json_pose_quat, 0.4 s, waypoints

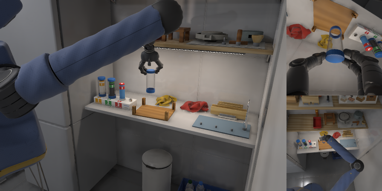R 914 39 300, 42 38 -83, -67 74 0, 47, tips 0 -34 176, 15 36 178, -15 34 177. Base. Camera -46 -1044 652, 60 73 -34, 77 -64 0
{"arm": {"position": [0.914, 0.039, 0.300], "rotation": [0.276, -0.346, 0.891, 0.105], "gripper": 0.047, "thumb": [0.000, -0.034, 0.176], "index": [0.015, 0.036, 0.178], "middle": [-0.015, 0.034, 0.177]}, "base": [0.000, 0.000, 0.000]}

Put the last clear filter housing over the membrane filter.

{"arm": {"position": [0.855, 0.172, 0.323], "rotation": [0.270, -0.371, 0.881, 0.116], "gripper": 0.033, "thumb": [0.000, -0.005, 0.165], "index": [0.015, 0.009, 0.170], "middle": [-0.015, 0.010, 0.170]}}
